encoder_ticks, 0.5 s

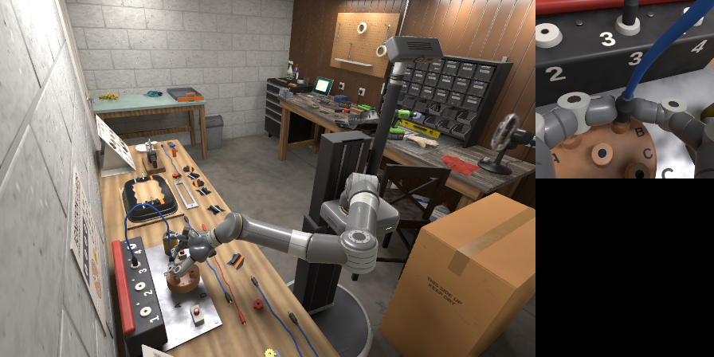R joints 35 88 -83 105 125 48 12, 20 -760 107, -21 -82 -54, -98 21 6, 10, tips 0 -18 157, 30 95 176, 0 15 159, -30 95 177. Torso joints 791. Base. Camera 789 -748 867, -79 36 -49, 38 92 5
2449,3045,1107,3247,3473,2600,2181,10,0,-18,157,30,95,176,0,15,159,-30,95,177,791,0,0,2048

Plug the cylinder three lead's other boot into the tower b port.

2451,3071,1121,3240,3505,2594,2177,0,0,-1,147,30,95,176,0,-13,141,-30,95,176,791,0,0,2048
